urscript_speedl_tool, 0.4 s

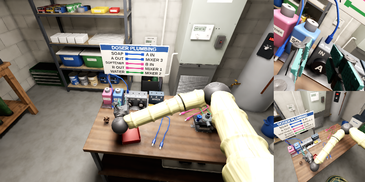R -93 610 638, -3 22 98, 97 -22 8, 39. Camera 733, 0 63 78, 100 0 0

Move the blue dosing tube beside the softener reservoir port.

speedl(in_tool([-0.092, -0.108, 0.006, 0.11, -0.12, -0.22]), a=5)
rq_move(166)
